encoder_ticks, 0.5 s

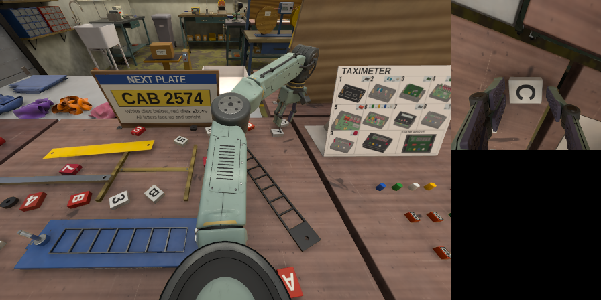R joints -3 105 88 53 -100 -101 -71, 826 -264 29, 0 0 -100, 35 -94 0, 57. Torso joints 549. Base. Head 0 45. Camera 237 0 422, 71 0 -71, 0 -100 0
2009,3241,3046,2649,906,902,1240,57,549,0,0,2048,2046,2559

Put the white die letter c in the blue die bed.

2010,3245,3043,2645,905,897,1242,35,550,0,0,2048,2046,2559
